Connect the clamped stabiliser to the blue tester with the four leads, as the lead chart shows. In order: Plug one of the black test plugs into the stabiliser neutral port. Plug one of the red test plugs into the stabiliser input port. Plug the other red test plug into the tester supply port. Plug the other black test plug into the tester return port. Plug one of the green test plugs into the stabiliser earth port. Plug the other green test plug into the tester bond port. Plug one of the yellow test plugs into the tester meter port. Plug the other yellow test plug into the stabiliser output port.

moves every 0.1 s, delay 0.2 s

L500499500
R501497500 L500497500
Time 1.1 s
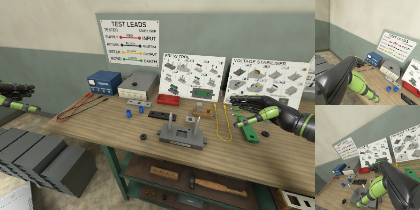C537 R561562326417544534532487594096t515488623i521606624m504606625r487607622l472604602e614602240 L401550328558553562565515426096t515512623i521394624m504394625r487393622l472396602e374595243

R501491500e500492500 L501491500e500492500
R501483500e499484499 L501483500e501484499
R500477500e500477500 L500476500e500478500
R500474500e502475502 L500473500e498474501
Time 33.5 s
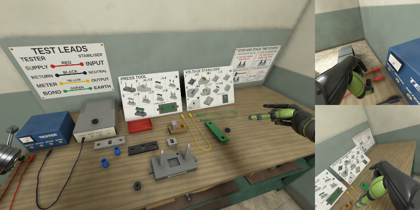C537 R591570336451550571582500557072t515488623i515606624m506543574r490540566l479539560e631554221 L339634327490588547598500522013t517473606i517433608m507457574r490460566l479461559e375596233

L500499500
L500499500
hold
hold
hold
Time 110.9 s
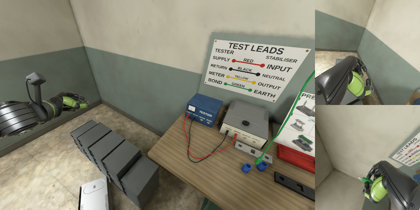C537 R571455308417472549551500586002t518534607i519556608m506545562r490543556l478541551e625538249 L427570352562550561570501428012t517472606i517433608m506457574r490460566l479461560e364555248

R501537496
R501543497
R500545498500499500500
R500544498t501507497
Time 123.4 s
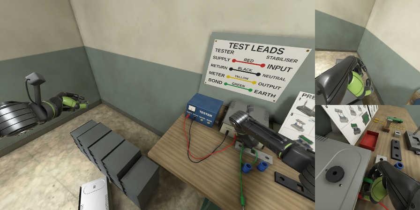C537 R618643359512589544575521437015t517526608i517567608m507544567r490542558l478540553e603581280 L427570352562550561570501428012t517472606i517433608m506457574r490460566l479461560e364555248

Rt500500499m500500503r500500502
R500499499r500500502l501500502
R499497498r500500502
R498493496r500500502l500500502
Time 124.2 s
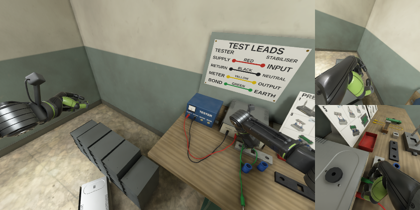C537 R616638356512589544575521438013t517527606i517567608m507543574r490541566l478539559e606579277 L427570352562550561570501428012t517472606i517433608m506457574r490460566l479461560e364555248

R482464480506488494500
R481462481508483492500e522485477
R482460483511479491500e522483475
R485460486512477492500e522484471
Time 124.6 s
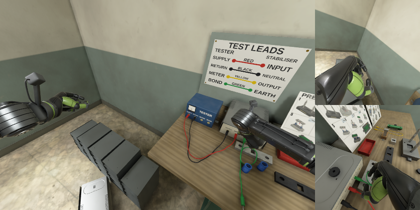C537 R609625349512585552585519450013t517527606i517567608m507543574r490541566l478539560e613576271 L427570352562550561570501428012t517472606i517433608m506457574r490460566l479461560e364555248

R487460487512475492500e521484467
R488459489513474493500
R489458490513474495500
R491459492513474497500
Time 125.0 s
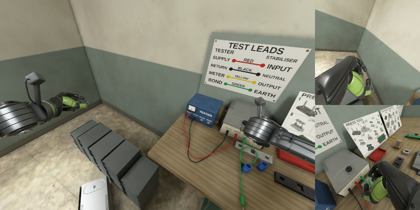C537 R601604344498571571599512492013t517527606i517567608m507543574r490541566l478539560e625567254 L427570352562550561570501428012t517472606i517433608m506457574r490460566l479461560e364555248

R491459493513474498500
R490458493512474499500
R490458492510475499500
R491462491508479500500
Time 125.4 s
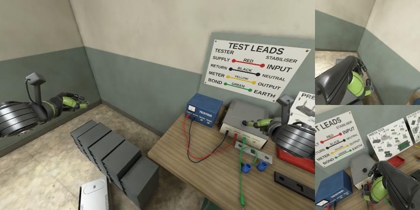C537 R597588342475559577596506527013t517527606i517567608m507543574r490541566l478539560e629562240 L427570352562550561570501428012t517472606i517433608m506457574r490460566l479461560e364555248

R492468491506484500500
R494477492504489500500
R495485494502494501500
R497492497501497501500
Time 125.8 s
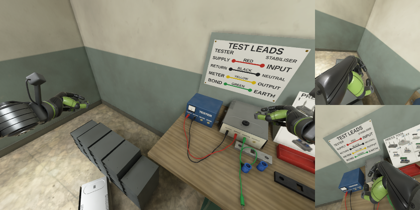C537 R592573339454551573585500553013t517527606i517567608m507543574r490541566l478539560e631556226 L427570352562550561570501428012t517472606i517433608m506457574r490460566l479461560e364555249

hold
hold
hold
hold
hold
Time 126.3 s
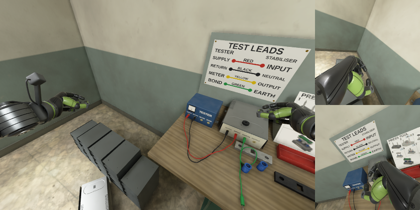C537 R591570338450550571582500557013t517527606i517567608m507543574r490541566l478539560e631555223 L427570352562550561570501428012t517472606i517433608m506457574r490460566l479461560e364555248

L499500499
L496504499498500501500
L491509498496499502500
L488514497495499503500
L486520496493500504500
L486526494491501504500e501518494
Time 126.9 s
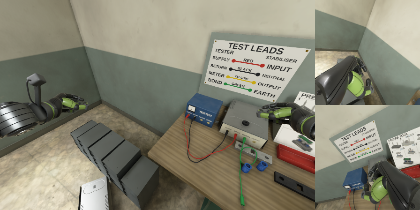C537 R591570338450550571582500557013t517527606i517567608m507543574r490541566l478539560e631555223 L425573352561553560570500429012t517472606i517433608m506457574r490460566l479461560e364556248

L487531493490503504500e501523494
R500499499 L492535491488505504500e502525496
L498540489486508504500e504528499
L507542488486513503500e506530502
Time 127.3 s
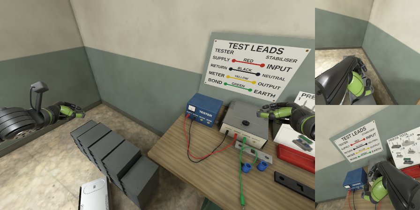C537 R591570338451550571582500557013t517527606i517567608m507543574r490541566l478539560e631555223 L419584350558563551569495428012t517472606i517433608m506457574r490460566l479461560e364563245

L516543487486517501500e508530506
L527542485487521500500e510531510
L538538483488526499500e513532515
L547531481491531498500e516531519
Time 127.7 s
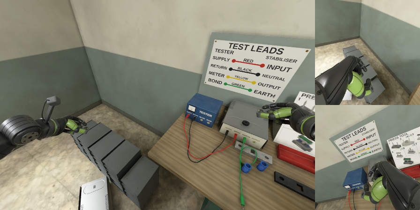C537 R591570338451550571582500557013t517527606i517567608m507543574r490541566l478539560e631555223 L423606343563574521552479417012t517472606i517433608m506457574r490460566l479461560e368580247

L554525480494535497500e518528524
L560519479497538496500e520525529
L561511477500540494500e522521532
L561504475502542493500e524517534
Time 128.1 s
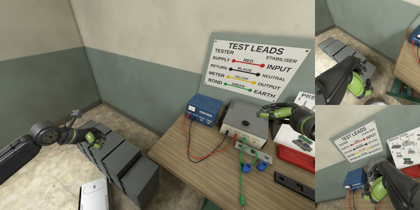C537 R591570338451550571582500557013t517527606i517567608m507543574r490541566l478539560e631555223 L441618335567573485514468406012t517472606i517433608m506457574r490460566l479461560e373590254

L557498475505541493500e525511536
L551494475507540492500e525506535
L544493474508538492500e524503533
L538491475508535492500e523499532
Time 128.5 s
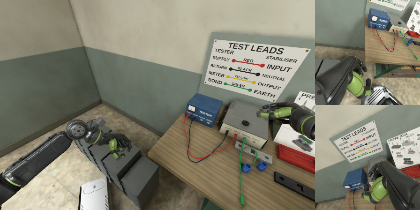C537 R591570338451550571582500557013t517527606i517567608m507543574r490541566l478539560e631555223 L467621323552569449454471416012t517472606i517433608m506457574r490460566l479461560e384597269

L532490477508532492500e522496529
L526491480508529492500e521494526
L520492482506525493500e518493522
L515493485505521494500e516493519
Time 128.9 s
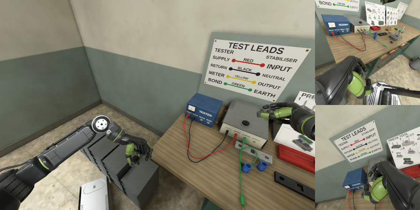C537 R591570337451550571582500557013t517527606i517567608m507543574r490541566l478539560e630555223 L484618312527571435414487450012t517472606i517433608m506457574r490460566l479461560e394597283

L511494489505516496500e513493515
L507496492503511497500e509494511
L503497495502507498500
L500498497501503499500
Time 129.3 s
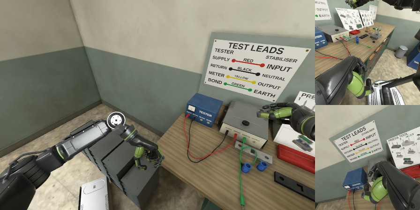C537 R591570337450550571582501557013t517527606i517567608m507543574r490541566l478539560e630555222 L490616305511575434402498481012t517472606i517433608m506457574r490460566l479461560e401594291

hold
hold
hold
B500499498
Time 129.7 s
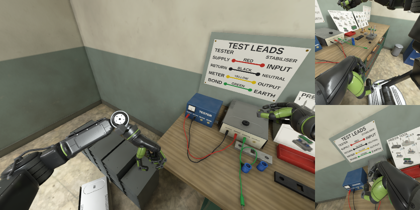C537 R591570337450550571582500557013t517527606i517567608m507543574r490541566l478539560e630555222 L491615304508576435401500487012t517472606i517433608m506457574r490460566l479461560e402593293

B501495491
B503488478
B505480463
B506473450
B507468440
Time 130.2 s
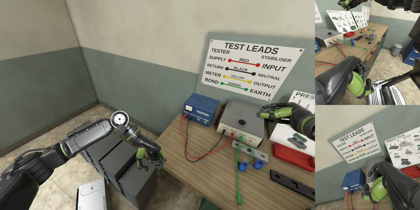C537 R591570337451550571582500557013t517527606i517567608m507543574r490541566l478539560e632555223 L492615304509576435401500487012t517472606i517433608m506457574r490460566l479461560e404593293

B508464434
B508462430
L499499498 B508461427
B508462429
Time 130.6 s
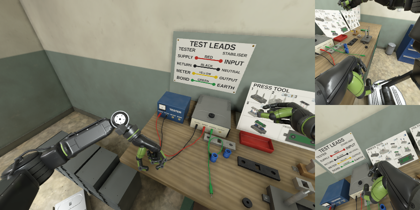C537 R591570337451550571582501557013t517527606i517567608m507543574r490541566l478539560e631555222 L492615304508575435401500487012t517472606i517433608m506457574r490460566l479461560e402593293

B507465434
B506468441
B506474451
B505480463
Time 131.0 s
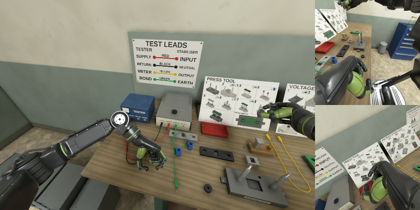C537 R591570337450550571582501557013t517527606i517567608m507543574r490541566l478539560e630555222 L491615304508575435401499487012t517472606i517433608m506457574r490460566l479461560e402593292

B503488476
B501495490
hold
hold
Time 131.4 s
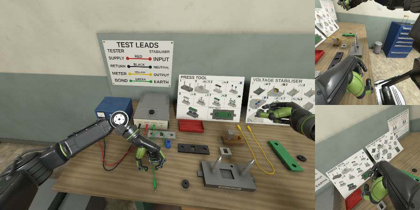C537 R590570337450549571582501557013t517527606i517567608m507543574r490541566l478539560e629555223 L491615304508576435401499487012t517472606i517433608m506457574r490460566l479461560e400593293

hold
hold
hold
hold
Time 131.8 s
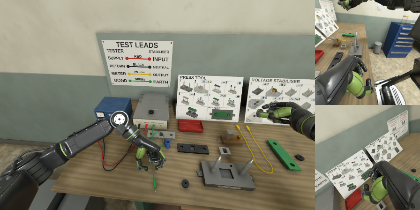C537 R591570337450550571582500557013t517527606i517567608m507543574r490541566l478539560e631555223 L492615304509575435401500487012t517472606i517433608m506457574r490460566l479461560e403593293

hold
hold
L498502502501500500500
L499506506503500500500
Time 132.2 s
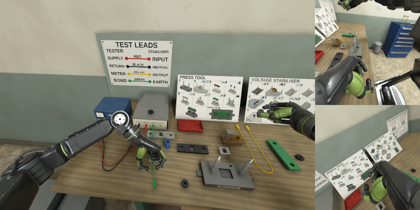C537 R591570337450550571582501557013t517527606i517567608m507543574r490541566l478539560e630555222 L491615304508576435401500487012t517472606i517433608m506457574r490460566l479461560e402593293

L499513511505500500500
L499520516507500501500
R499499499 L498526518509500501500
L498528518510500501500
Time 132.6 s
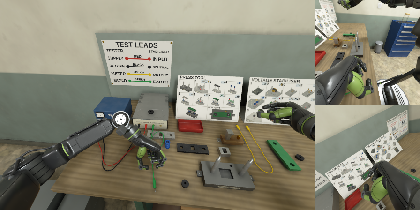C537 R591570337450550571582500557013t517527606i517567608m507543574r490541566l478539560e630555222 L491618307508578438401500487012t517472606i517433608m506457574r490460566l479461560e403594293

L499526512509500501500
L499522505507500501500
L499515500
L499507498502500500500
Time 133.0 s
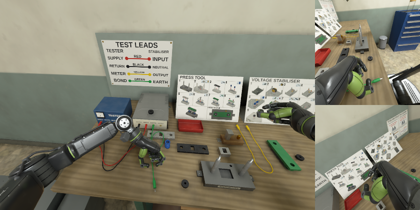C537 R591570337450550571582501557013t517527606i517567608m507543574r490541566l478539560e630555222 L491630315507586449401500487012t517472606i517433608m506457574r490460566l479461560e405596293

L500503497
L499501497
L499500498
hold
